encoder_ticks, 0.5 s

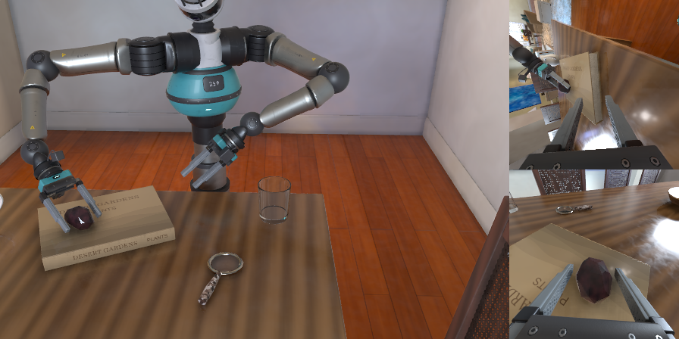R joints 91 112 -130 99 -11 28 -108, 297 -449 914, 74 33 -58, 41 -91 1, 80. L joints 82 27 -116 122 -142 17 -57, 262 -144 947, -1 -82 -58, 1 58 -82, 43. Torso joints 294. Camera 1432 -487 1611, -80 37 -47, 42 91 0
3078,3327,572,3171,1917,2367,822,80,2978,2358,723,3434,432,2237,1404,43,294

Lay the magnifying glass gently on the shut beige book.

2929,3386,768,3266,1861,2343,952,80,2979,2357,721,3432,433,2235,1404,43,294
